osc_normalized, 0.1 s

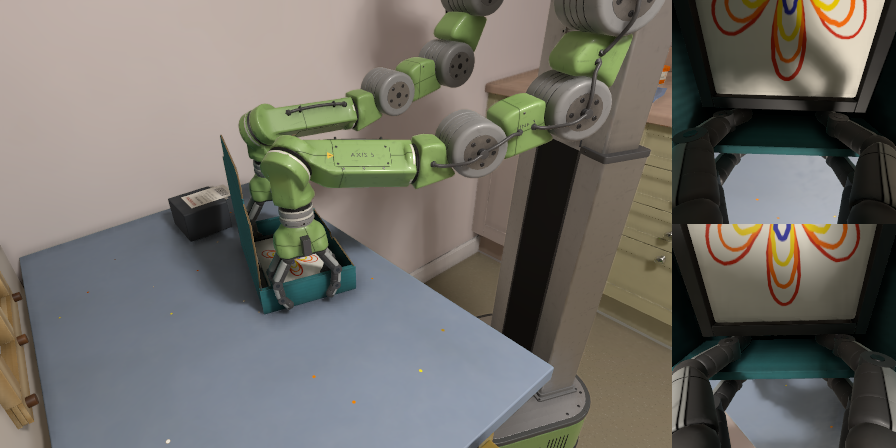R 610 -83 26, 1 -6 -100, 99 11 0, 66, tips 19 -41 147, 18 41 146, -18 40 147, -18 -40 147. L 584 172 27, -1 7 -100, -99 -12 0, 64, tips 20 40 146, 18 -41 147, -18 -40 146, -18 39 146. Base. Camera 658 809 544, -18 -84 -51, -97 25 -6

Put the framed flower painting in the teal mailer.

[0.001, -0.001, 0.017, 0.000, 0.000, 0.000, -0.03, -0.007, 0.002, 0.003, 0.000, 0.000, 0.000, 0.000, 0.000, 0.000, 0.000, 0.000, 0.000, -0.004, 0.004, 0.014, 0.000, 0.000, 0.000, 0.00, -0.010, 0.001, 0.001, 0.000, 0.000, 0.000, 0.000, 0.000, 0.000, 0.000, 0.000, 0.000, 0.000, 0.000, 0.000]
